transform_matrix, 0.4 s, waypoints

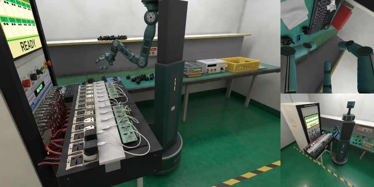R 425 313 244, 59 68 -44, 27 35 90, 60, tips 0 -39 152, 33 19 153, -33 19 153. Base. Camera -794 922 540, 68 -61 -41, -68 -74 -2
matrix: -0.760 0.275 0.589 0.425 0.649 0.349 0.676 0.313 -0.020 0.896 -0.443 0.244; gripper: 0.060; thumb: 0.000 -0.039 0.152; index: 0.033 0.019 0.153; middle: -0.033 0.019 0.153
base: 0.000 0.000 0.000

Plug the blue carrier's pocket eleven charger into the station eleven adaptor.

matrix: -0.124 0.633 0.764 0.473 0.910 -0.234 0.342 0.226 0.395 0.738 -0.547 0.219; index: 0.033 0.019 0.152
